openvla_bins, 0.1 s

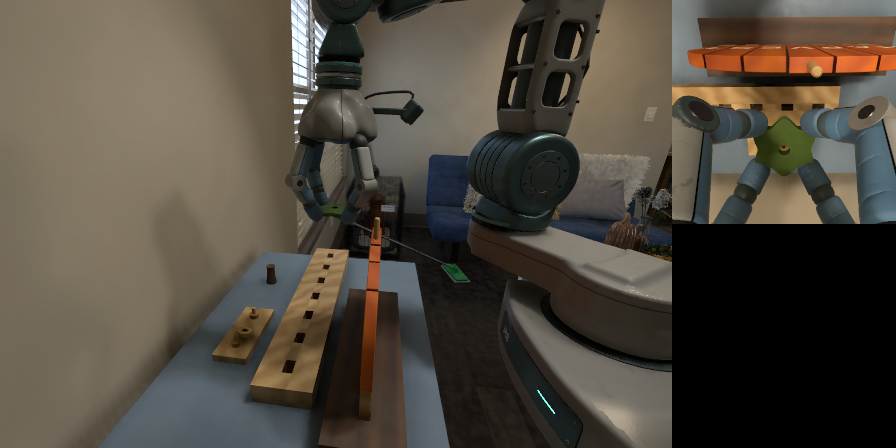R -2 -25 474, -3 94 34, -80 18 -57, 44, tips 0 -31 156, 32 0 156, 0 31 156, -31 0 156. Base. Camera 405, 1 -94 -34

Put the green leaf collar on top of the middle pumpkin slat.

141 125 119 128 127 128 46 128 128 128 128 128 128 128 128 128 128 128 128 128 128 128
